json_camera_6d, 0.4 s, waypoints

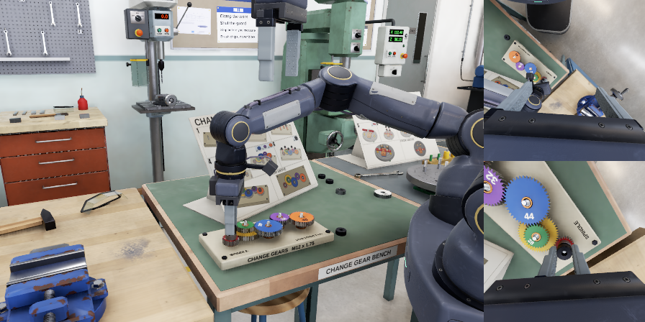R -24 146 837, 0 96 29, -12 29 -95, 25. L 60 -142 584, -1 96 29, -42 26 -87, 110. Base. Camera 449, 1 -96 -29
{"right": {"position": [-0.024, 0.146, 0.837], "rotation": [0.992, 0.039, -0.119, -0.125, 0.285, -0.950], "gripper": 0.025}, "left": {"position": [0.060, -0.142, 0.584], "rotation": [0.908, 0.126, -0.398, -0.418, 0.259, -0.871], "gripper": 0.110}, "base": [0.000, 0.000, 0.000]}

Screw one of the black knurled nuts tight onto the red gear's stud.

{"right": {"position": [-0.025, 0.145, 0.836], "rotation": [0.534, 0.246, -0.809, -0.845, 0.151, -0.512], "gripper": 0.000}, "left": {"position": [0.060, -0.142, 0.584], "rotation": [0.908, 0.125, -0.399, -0.418, 0.258, -0.871], "gripper": 0.110}, "base": [0.000, 0.000, 0.000]}
